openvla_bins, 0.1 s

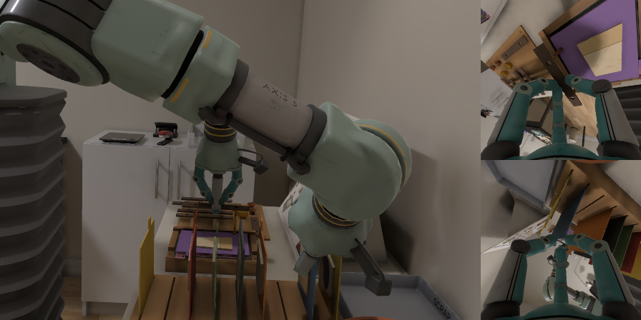R 98 113 688, -5 45 89, -100 -3 -4, 17, tips 0 -16 147, 14 9 147, -14 8 147. L -47 83 1019, -7 86 51, 0 51 -86, 12, tips 0 17 146, 7 -11 143, -6 -11 143. Base. Camera 1168, 6 -98 -18

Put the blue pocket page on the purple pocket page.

128 131 129 128 128 128 13 128 130 128 126 127 128 130 127 128 128 131 129 127 128 128 0 128 128 128 128 128 128 128 128 128 128 128 128
